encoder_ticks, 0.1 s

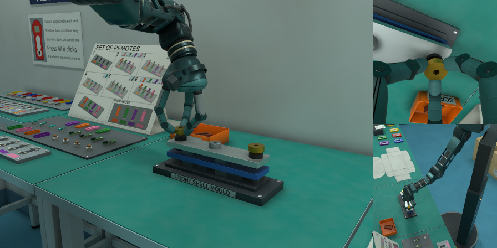R joints -62 32 53 -31 -99 -67, 322 379 101, -8 8 -99, -62 78 11, 23, tips 0 -19 149, 18 10 150, -16 9 149. Torso joints 834. Base. Camera 250 -390 313, 10 96 -25, 99 -11 0
1337,2411,2650,1699,921,1283,23,0,-19,149,18,10,150,-16,9,149,834,0,0,2048

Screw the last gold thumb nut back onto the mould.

1361,2461,2557,1804,825,1563,26,1,10,131,-25,-14,107,25,-9,114,834,0,0,2048
